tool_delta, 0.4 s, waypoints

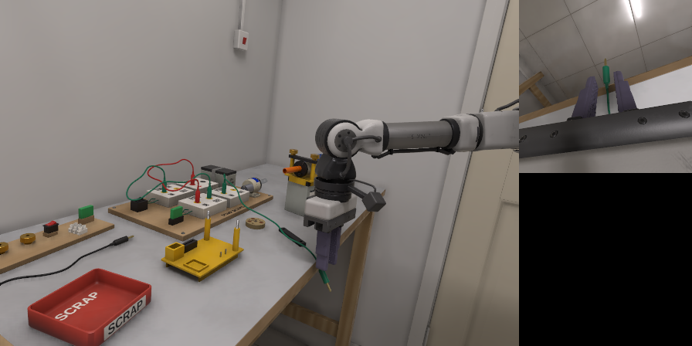R 153 287 576, 5 100 -4, -64 0 -77, 24. Base. Camera 1079, 2 23 97, 100 -10 0

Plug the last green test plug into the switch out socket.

R498499519500499500500 B500500500
